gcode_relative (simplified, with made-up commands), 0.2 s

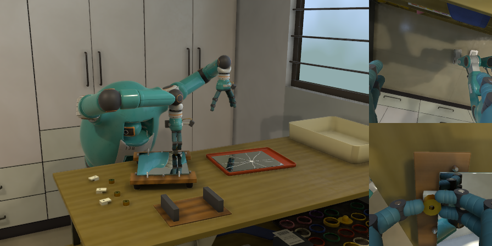R 430 22 62, 1 0 -100, 87 -50 0, 15, tips 0 -16 129, 12 14 130, -12 17 131. L 270 450 171, -1 0 -100, 0 -100 0, 126, tips 0 75 145, 12 -74 147, -12 -74 147. Base. Camera 1829 -1001 640, -77 59 -26, 61 79 0

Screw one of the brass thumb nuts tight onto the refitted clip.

T1 G91 G1 X0.2 Y-0.3 Z0.2 A0.0 B-0.4 C-23.6 S0.3
T1 M100 (thumb) 0.0 -2.1 1.1
T1 M100 (index) 0.0 0.9 0.1
T1 M100 (middle) 0.0 2.7 1.3
